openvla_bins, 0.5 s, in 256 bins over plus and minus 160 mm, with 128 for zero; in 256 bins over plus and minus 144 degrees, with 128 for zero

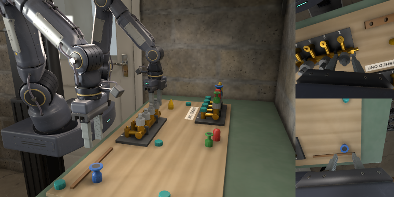R -150 113 719, 3 96 27, -32 27 -91, 46. L 36 26 1166, 2 96 28, 63 -23 75, 45. Base. Camera 447, -3 -96 -27

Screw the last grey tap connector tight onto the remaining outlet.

128 128 128 128 128 128 107 127 128 128 128 128 128 1 128 128 128
